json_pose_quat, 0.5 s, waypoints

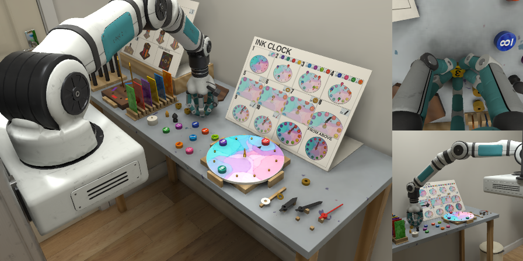R 648 371 14, 0 0 -100, -51 86 1, 18, tips 0 -17 145, 16 -5 146, 10 14 146, -10 14 146, -16 -5 146. Base. Camera -62 -584 721, 48 68 -55, 79 -61 -7
{"arm": {"position": [0.648, 0.371, 0.014], "rotation": [0.001, 0.264, -0.964, -0.002], "gripper": 0.018, "thumb": [0.000, -0.017, 0.145], "index": [0.016, -0.005, 0.146], "middle": [0.010, 0.014, 0.146], "ring": [-0.010, 0.014, 0.146], "little": [-0.016, -0.005, 0.146]}, "base": [0.000, 0.000, 0.000]}

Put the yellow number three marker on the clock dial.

{"arm": {"position": [0.648, 0.371, 0.029], "rotation": [0.001, 0.262, -0.965, -0.002], "gripper": 0.003, "thumb": [0.000, 0.007, 0.129], "index": [-0.017, 0.005, 0.120], "middle": [-0.010, -0.013, 0.121], "ring": [0.010, -0.013, 0.121], "little": [0.016, 0.006, 0.121]}}
